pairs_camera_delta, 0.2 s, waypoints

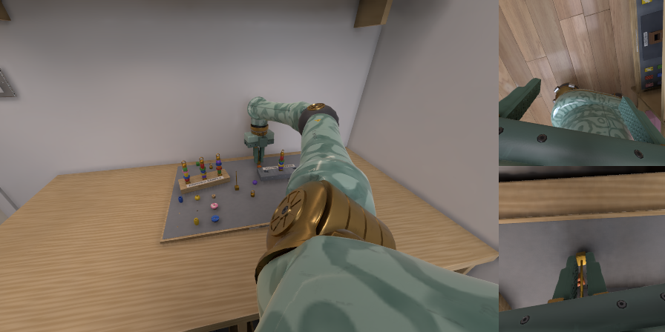R 39 -28 804, 0 85 53, 93 -20 31, 13. L -301 680 239, 0 85 53, 28 -50 82, 110. Base. Head -74 32. Camera 1285, 0 -85 -53

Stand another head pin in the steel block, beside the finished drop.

R: position x=+3 y=-19 z=-24 rotation rx=+0.1 ry=-7.8 rz=-4.8 grip=-12 | L: position x=+0 y=+0 z=+0 | base forward=+0 left=+0 turn_left=+0.0 | head pan=+0.1 tilt=+0.0
